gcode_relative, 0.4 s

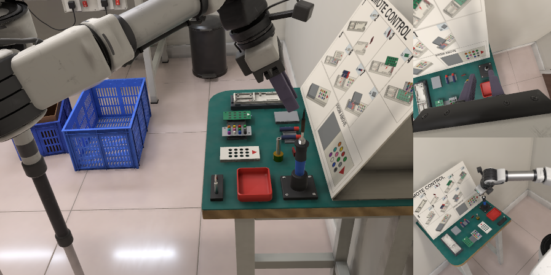R 759 -81 192, 45 -8 -89, -5 -100 6, 28. Base. Camera 669 -721 570, -7 81 -58, 100 4 -7

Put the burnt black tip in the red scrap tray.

G91 G1 X17.7 Y-12.8 Z-29.9 A2.4 B-2.4 C-4.9 S17.5
